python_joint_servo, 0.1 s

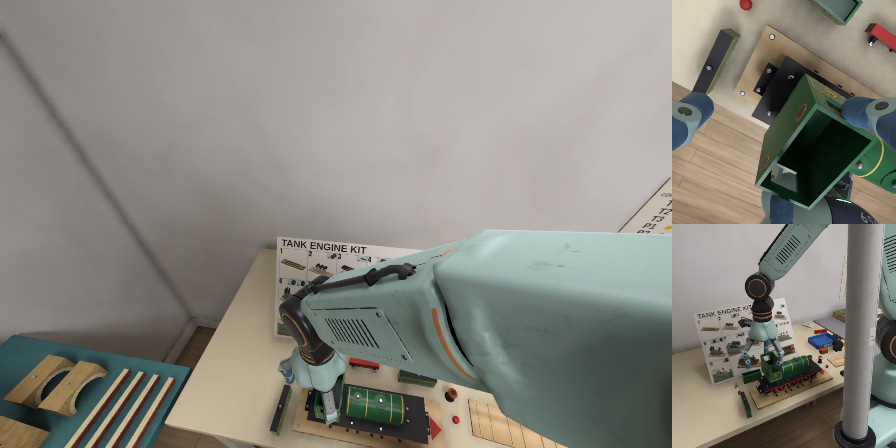R joints -49 9 124 -8 41 144, 232 284 164, -2 2 -100, 1 -100 -2, 91, tips 0 -59 147, 45 24 147, -45 24 147. Torso joints 256. Base. Camera 59 224 716, 77 12 -63, 16 -99 0
arm.servo_j([-0.851, 0.152, 2.173, -0.140, 0.718, 2.515])
arm.gripper.move(0.091)
arm.move_thumb(0.000, -0.059, 0.147)
arm.move_index(0.045, 0.024, 0.147)
arm.move_middle(-0.045, 0.024, 0.147)
torso.move(0.256)
base.move(0.000, 0.000, 0.000)

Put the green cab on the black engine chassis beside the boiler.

arm.servo_j([-0.850, 0.160, 2.180, -0.142, 0.700, 2.513])
arm.gripper.move(0.077)
arm.move_index(0.037, 0.023, 0.147)
arm.move_middle(-0.037, 0.023, 0.147)
